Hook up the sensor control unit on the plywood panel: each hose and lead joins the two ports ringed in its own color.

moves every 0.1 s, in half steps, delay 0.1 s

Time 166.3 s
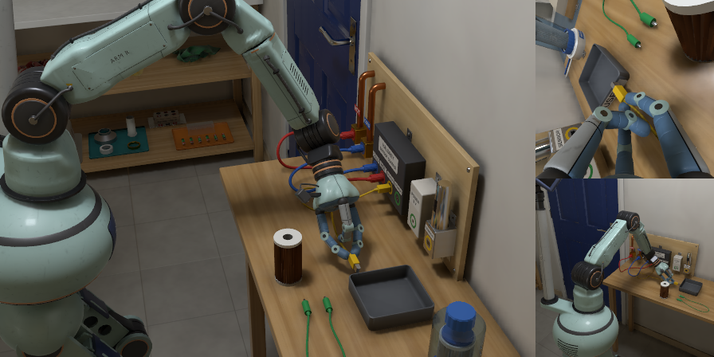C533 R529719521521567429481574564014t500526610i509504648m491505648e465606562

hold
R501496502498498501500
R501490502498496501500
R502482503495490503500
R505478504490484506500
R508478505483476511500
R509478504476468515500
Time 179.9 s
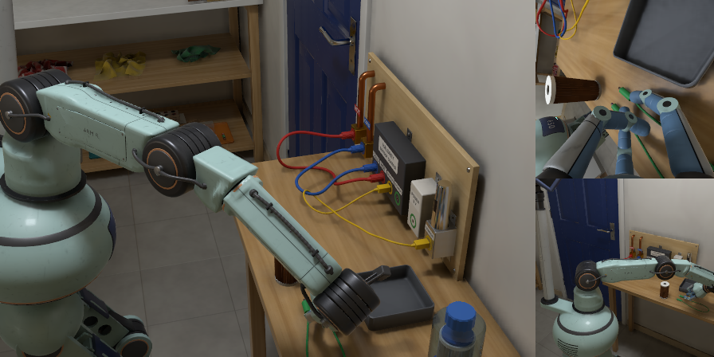C533 R517723489498567575502575433024t500526611i515508647m485508647e457649494

R501524509
R500520504
R500510500
R500504500
Ri500502500m500502500
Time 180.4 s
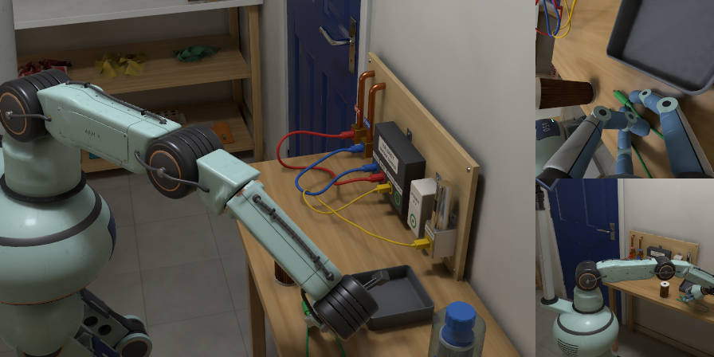C533 R517727490498567574502574433023t500526611i515507647m485507647e458650495

Rm500503500
Ri500504499m500505499
Ri500506499m500506500
Rm500506500
Ri501506501m499506502
hold
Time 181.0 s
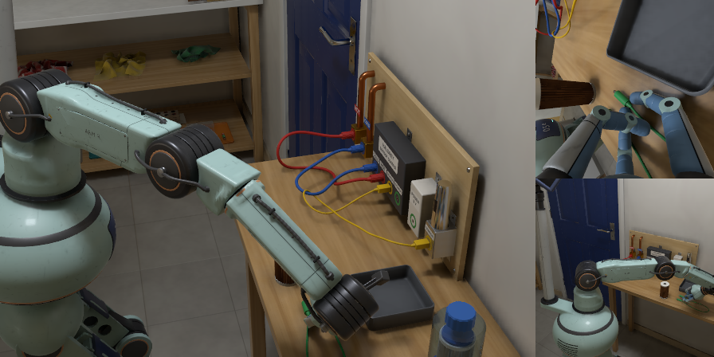C533 R517727490498567574502574433024t500526611i514509645m485509645e458650495

hold
hold
R499502498
hold
hold
R500502500
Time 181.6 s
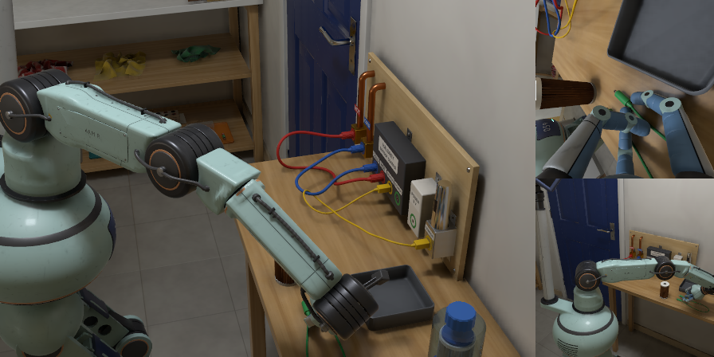C533 R517727490498567574502574433025t500526611i515510645m486510646e458650495

hold
hold
Ri491492500m509493499
Ri491491501m510491500
Ri492492500
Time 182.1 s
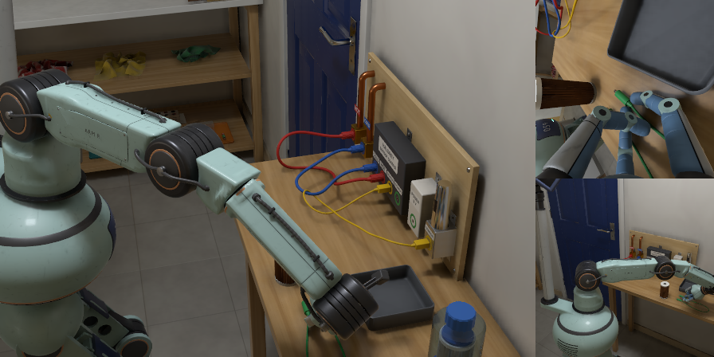C533 R517727490498567574501574433020t500526611i512508646m489508647e458650495

Ri495495499m506495499
Ri494498499m506497499
Ri493498499m507497498
Ri493497499m507496498
Rm508496498
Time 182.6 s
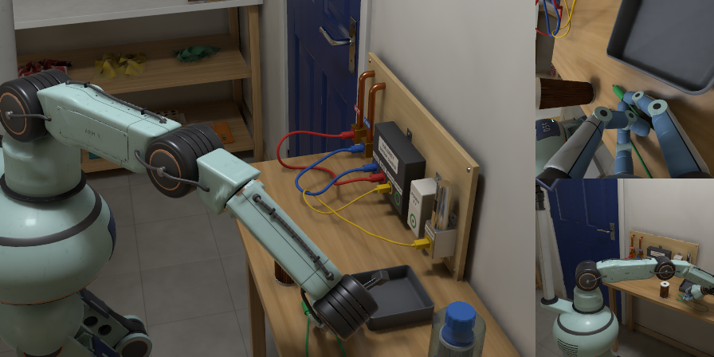C533 R517727490498567574501574433012t500526611i509502649m492502649e458650495

Rm509496498
hold
hold
R500492500
R500482500
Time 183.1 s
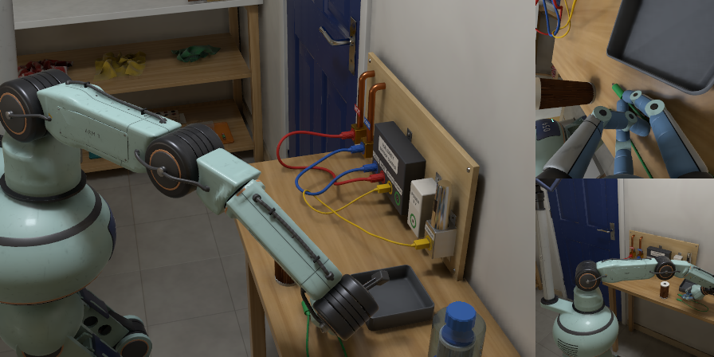C533 R517727490498567574501574433012t500526611i510500649m494500650e458650495

R500468500
R500456500
R500444500
R500440500
R500442500
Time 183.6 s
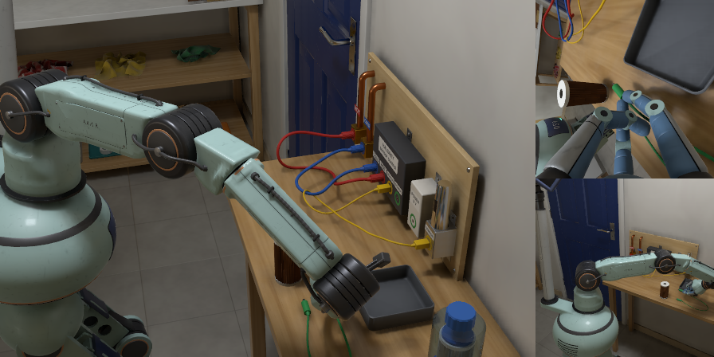C533 R517716490498567574502574433012t500526611i510499649m494500650e457641495

R498450501
R497462499
R499476498
R502488499
hold
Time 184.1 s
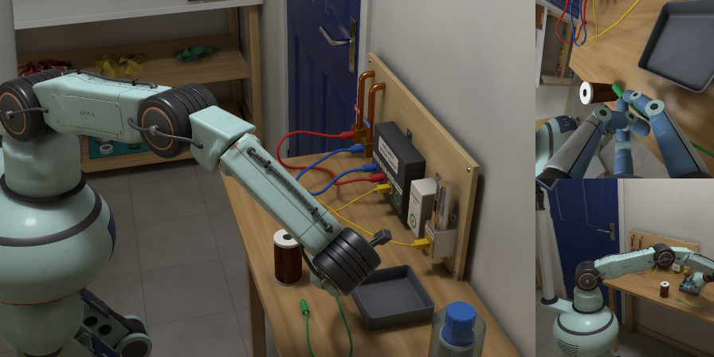C533 R517705490498567574501574433012t500526611i510499649m494500650e456632496

hold
hold
hold
R499500503502504499500
R501498506505508497500
R505494511508514495500
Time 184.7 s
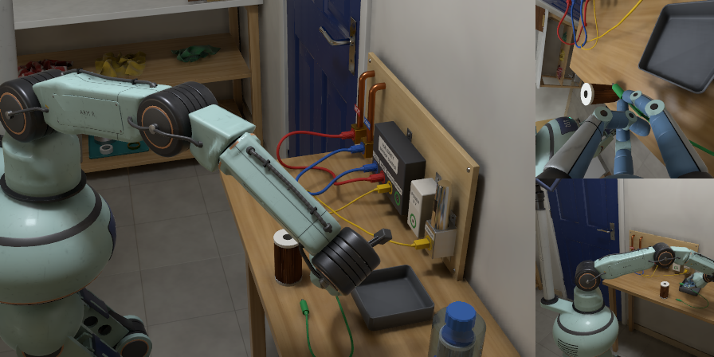C533 R517705491500566575501575434012t500526611i510499649m494500650e456632496

R508494516512520493500
R511492521515528490500
R511490526518534491500
R512490530516540492500
R513492532516542495500
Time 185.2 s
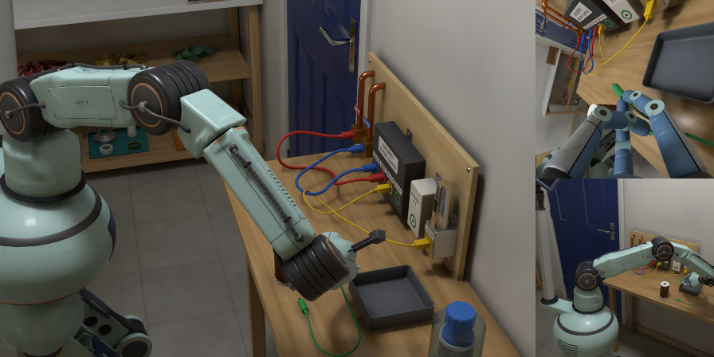C533 R521703497524555580492583445012t500526611i510499649m494500650e454623497

R515494535514544496500
R516494537513544499500
R517496539510544501500
R519498542507544503500
R520500544503542505500
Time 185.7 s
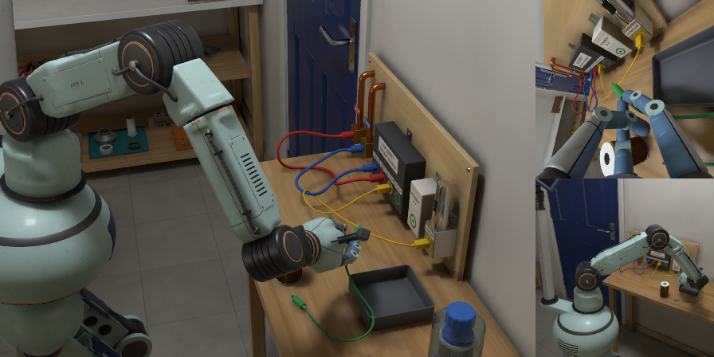C533 R526701506556546569474589463012t500526611i510499649m494500650e451608503

R519500542500540504500
R519498542499538506500
R521498546496536509500
R526502550495534510500
R528508553493534511500
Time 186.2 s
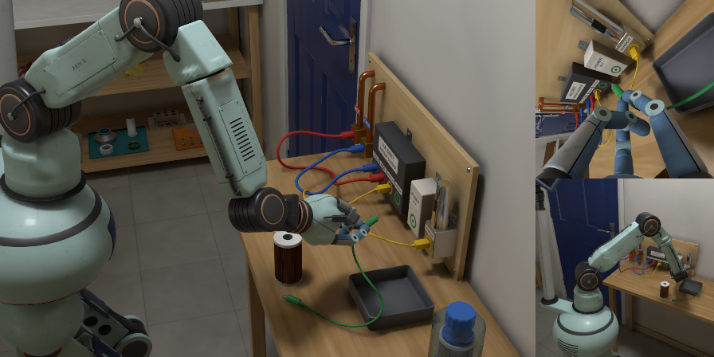C533 R532701517574550545457586475012t500526611i510499649m494500650e451596517

R532514555494534513500
R535520556494532513500
R536528550494528513500
R535532544496522512500
R530528529497514507500
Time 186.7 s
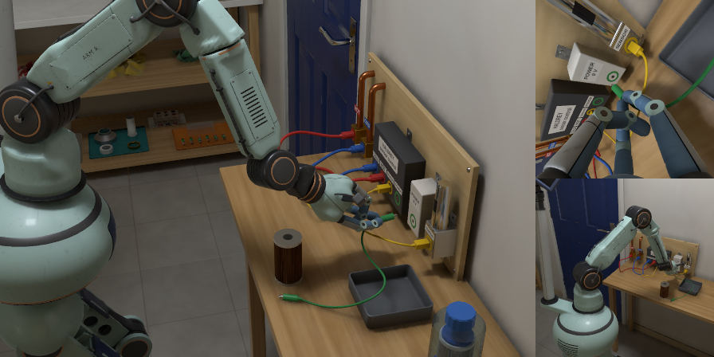C533 R541707531576561520441579485012t500526611i510499649m494500650e454592534

R524522516499508503500
R516518507
R510510501500502500500
R504504500
hold
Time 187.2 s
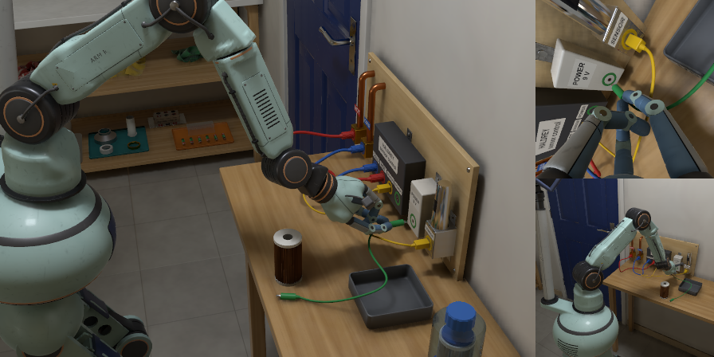C533 R546712534576563516438577488012t500526611i510499649m494500650e458597539

hold
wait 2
R504500502500504500500
R507500503500506500500
R509502506499508498500
R510500505501508497500
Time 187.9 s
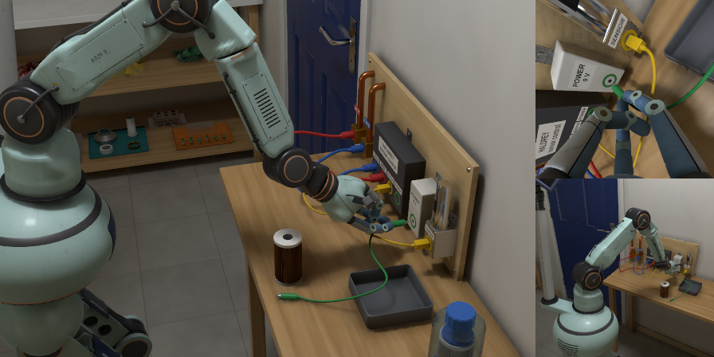C533 R547712534576563514438577489012t500526611i510499649m494500650e459597540

R510500505
R511500503
R508500502
R506498501
hold
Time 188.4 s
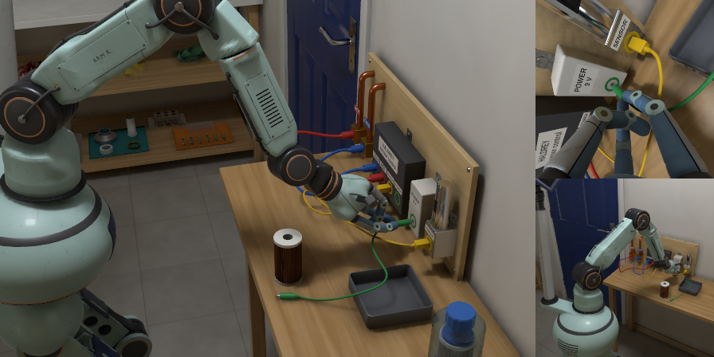C533 R550712535577563511438578492011t500526611i510500649m494500650e459598541

R503500501
hold
hold
hold
R504500502
R506500501
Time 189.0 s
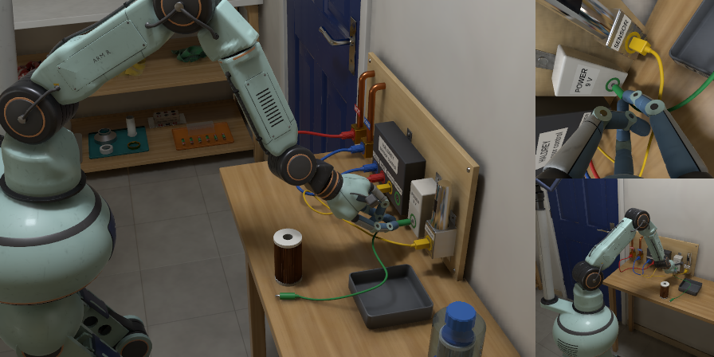C533 R550712535577563511438578492011t500526611i510500649m494500650e459598541

R507500500
R507500500
Rt500500499
Rt500500498
R504500502t500500499
hold
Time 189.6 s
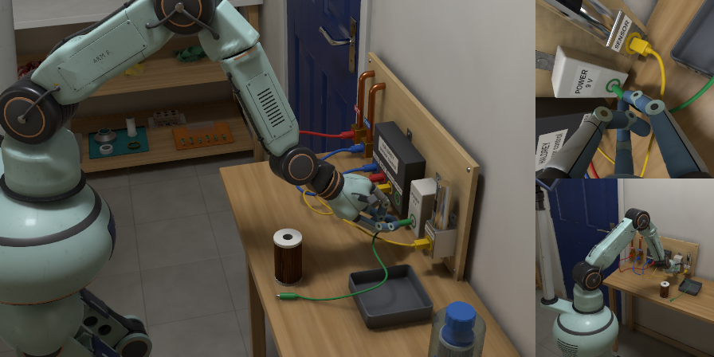C533 R550712535577563511438578492011t500526610i510500650m495501650e460598541

hold
Rt500500501
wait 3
R506498501
R508498502
R512498504
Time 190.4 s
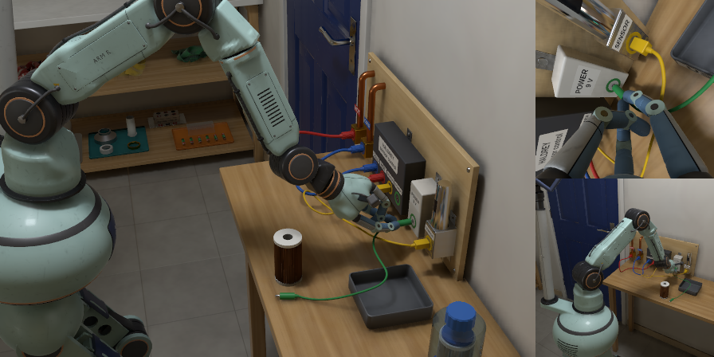C533 R550712535577563511438578492011t500526611i510500650m495501650e460598541

R515498505
R517496504
R517496504
R517498504
hold
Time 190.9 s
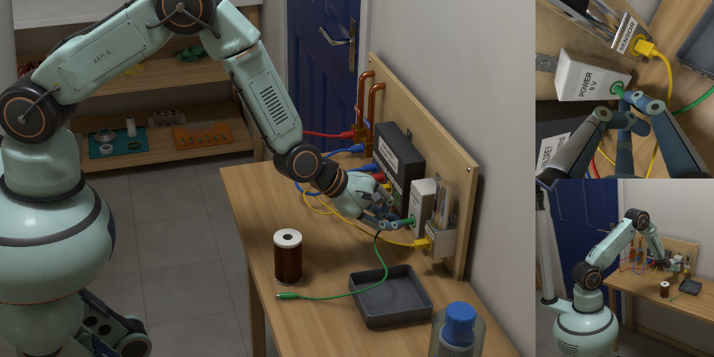C533 R552712536577563511438578492012t500526611i510502650m495502650e460598542

R514500503
hold
Rm505494496
Rt500500499
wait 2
R507502500
R502504499
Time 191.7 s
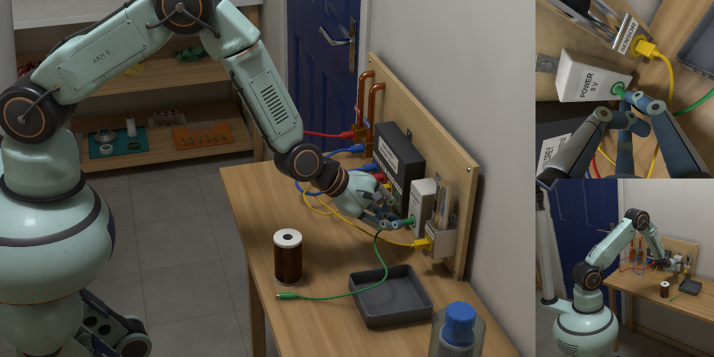C533 R552711536577563511437578492012t500526610i510502650m495503650e460598542

R497506499
R493504500
Rt500500501m506497497
R497502499i493501498
Ri494501498m506498498
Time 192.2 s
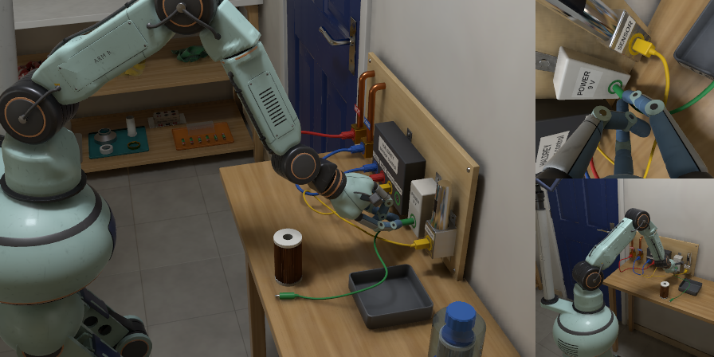C533 R551712535577562511438578491011t500526610i509499649m495499649e460598541

Rt500500499
Ri506504501m496502501
Ri511506501m489507501
Ri511507500
Rt500500501i507505500m490507500
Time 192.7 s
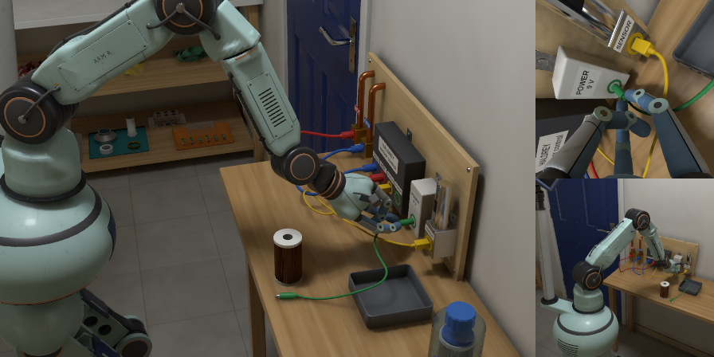C533 R551712535577562511438578491018t500526610i515502650m490501649e460598541

Ri500503498m496505498
Ri497503498
Ri496502498m500503498
Ri498502499
hold
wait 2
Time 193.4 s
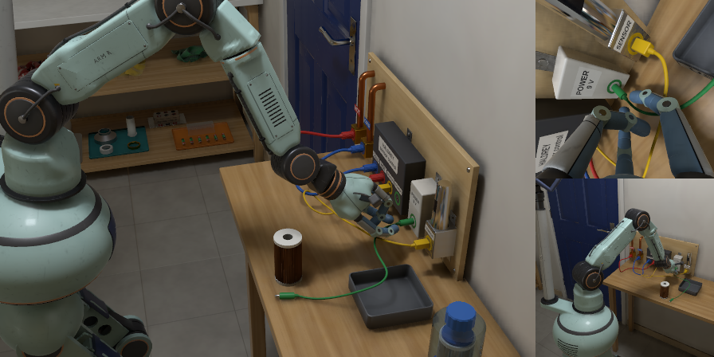C533 R551712535577562511438578491024t500526611i515508647m485508647e460598541

R497496499
R494490499
R490482499498498497500
R486476497495492496500
R479474489490482495500
R475472483487470491500
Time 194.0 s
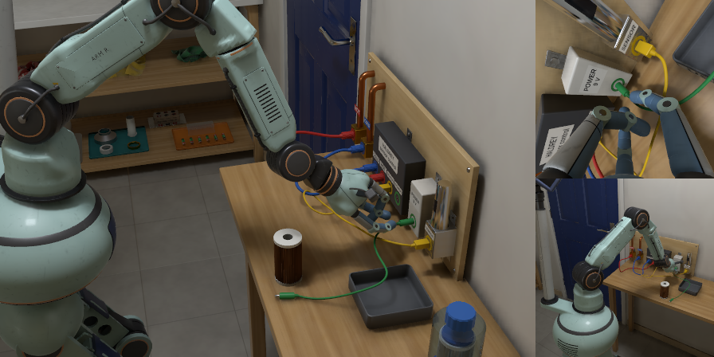C533 R549709535578561512440579489024t500526611i515508647m485508647e458595541

R467476474484458489500
R464482468480450487500
R462488465480446484500
R461494463483446485500
R461498463484446486500
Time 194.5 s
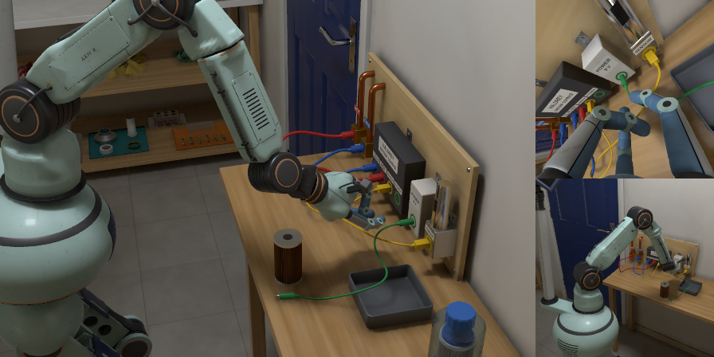C533 R540703529576556533460580456024t500526611i515508647m485508647e453593530

R464500466484446486500
R469500470484446486500
R472502470485446488500
R473502472484446489500
R473500472484444489500
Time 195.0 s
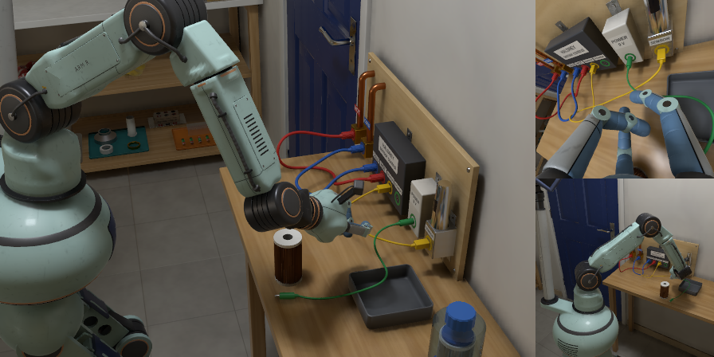C533 R531702521560554559499574433024t500526611i515508647m485508647e452599516

R474500474482442490500
R474502474479442492500
R474500474478440495500
R477500474477438498500
R478500476476438499500
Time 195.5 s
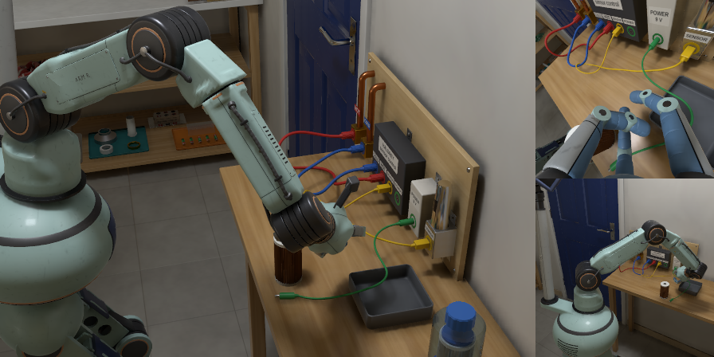C533 R522703514528563573542560432024t500526611i515508647m485508647e454606510

R478502476475438502500
R476504477475438509500
R475508475474438511500
R476516477475440516500
R476520477475442520500
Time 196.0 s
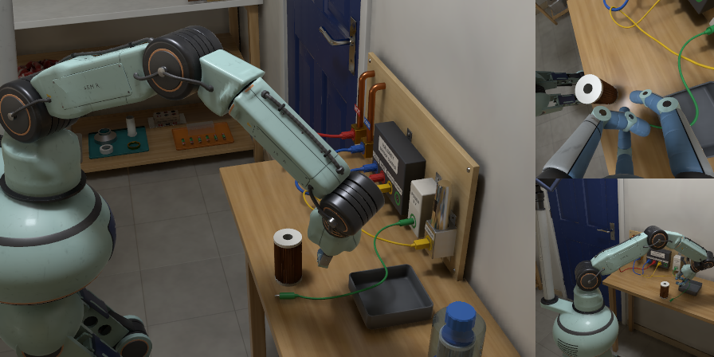C533 R514704506485578560574550455024t500526611i515508647m485508647e459615511

R477526479475444525500
R479532482475448528500
R482538490479456527500
R486544497483464525500
R489544502487474520500
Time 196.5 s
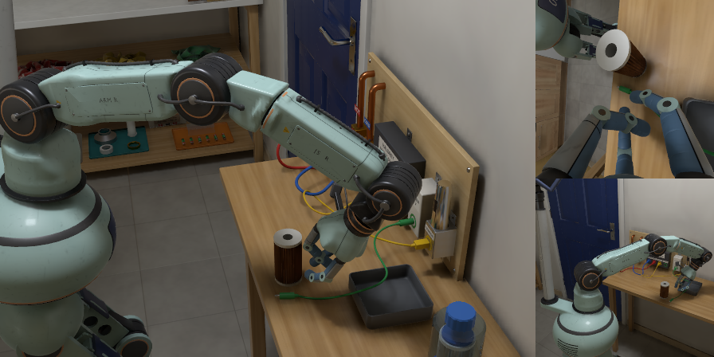C533 R507711500445579526578560482024t500526611i515508647m485508647e468631518

R493540504491482515500
R498530504495488508500
R499522506498494504500
R499510503
hold
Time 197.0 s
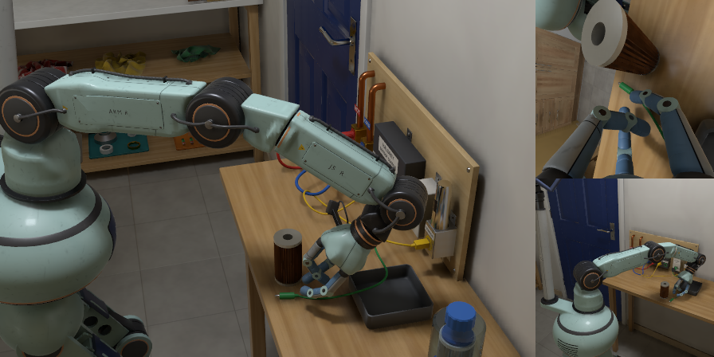C533 R505720500433573510573568489024t500526611i515508647m485508647e471643522

R500500500500500500500
hold
hold
hold
R492508503
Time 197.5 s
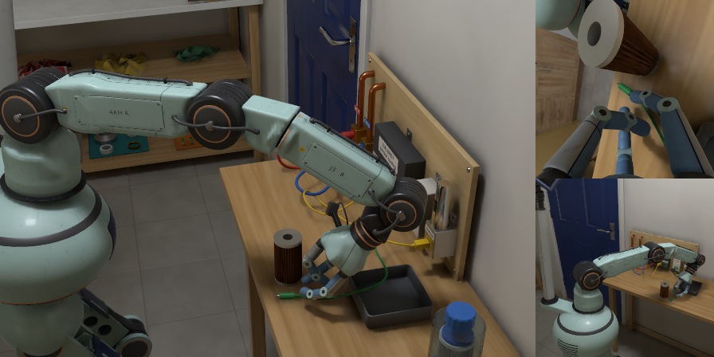C533 R505720500433573510572568489024t500526611i515508647m485508647e472643522

R484516505
R481524507500498500500
R483528506
R490524504
R497516502
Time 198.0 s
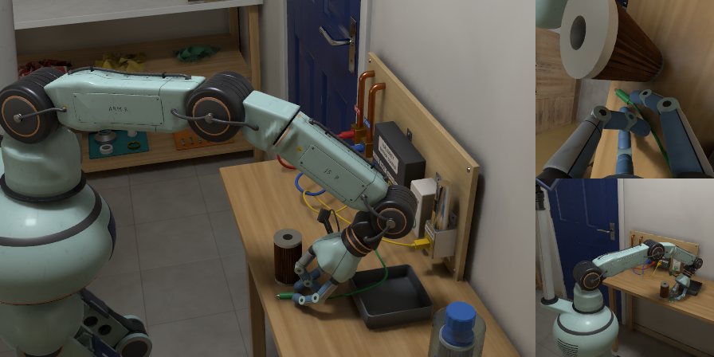C533 R501726501433573509573568490024t500526611i515508647m485508647e471640523

R500508500
hold
Ri500502500m501502500
Ri500504500m501503500
Ri500505499m501504500
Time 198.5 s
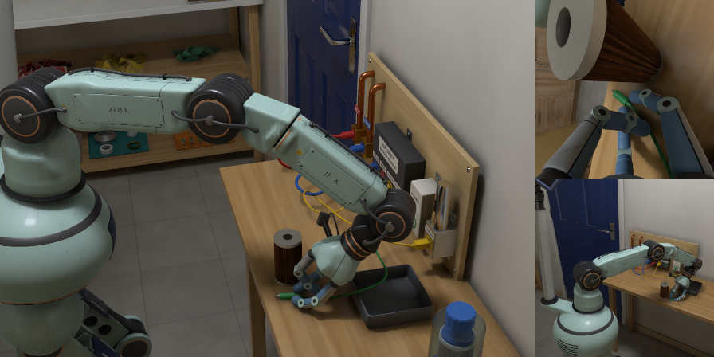C533 R501727501433573509573568490024t500526611i515507646m485508646e472641523

Ri500506500m501505500
R500502500i500506501m500505501
hold
Ri490493500m509494499
Ri490492500m510493500
Ri492493500
Ri494496499m506496499
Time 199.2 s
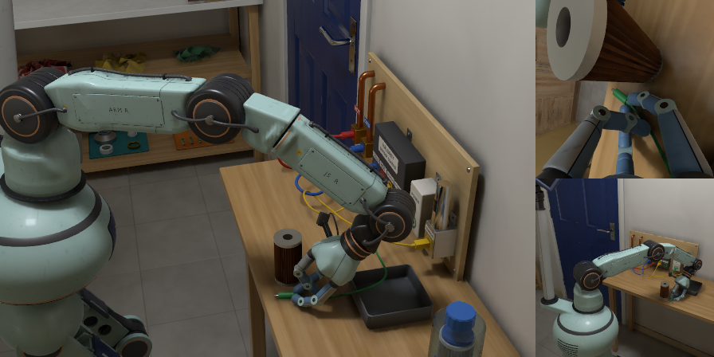C533 R501727501433573509573568490016t500526611i509505647m491506647e472641523

Ri493498499m507497499
Ri492498499m507497499
Ri492497498m508497498
Ri492497498m508497497
Ri492498498
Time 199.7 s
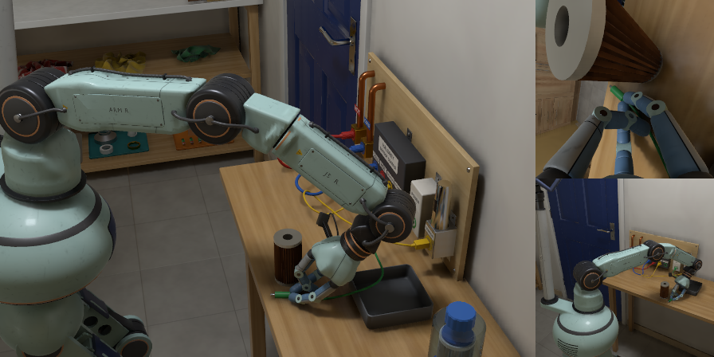C533 R501727501433573509573568490012t500526611i508501649m492502649e472641523

Rt500500499i492499498m508498497
hold
hold
R502496499
R502488496
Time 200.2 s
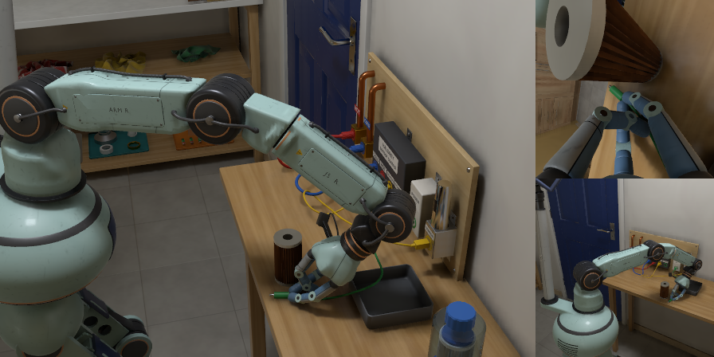C533 R501727501433573509573568490012t500526610i507500650m492501650e472641523

R504478495499502498500
R508468495499504494500
R517456494500508488500
R528446492498512482500
R539440494500520477500
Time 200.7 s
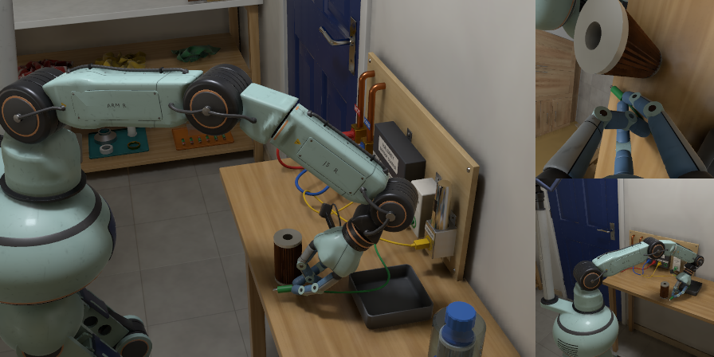C533 R504720500437576511575564487011t500526610i507500650m492501650e470635522

R544438498502528473500
R545444505504536469500
R544452510509544469500
R536464515512550474500
R529476520515554479500
